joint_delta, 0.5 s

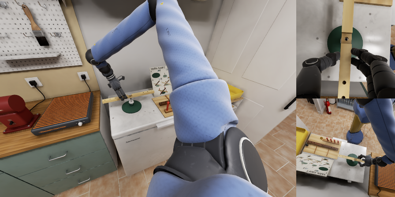R joints -46 147 31 103 -74 26 -13, 715 -447 129, -18 -29 -94, -89 46 2, 24, tips 0 -24 176, 15 23 178, -15 22 178. Torso joints 606. Base. Head -49 35. Camera 115 -72 589, 54 -61 -58, -75 -66 0

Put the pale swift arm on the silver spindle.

R488496497500511493503485t500526488i500480492m500478492 B500500500
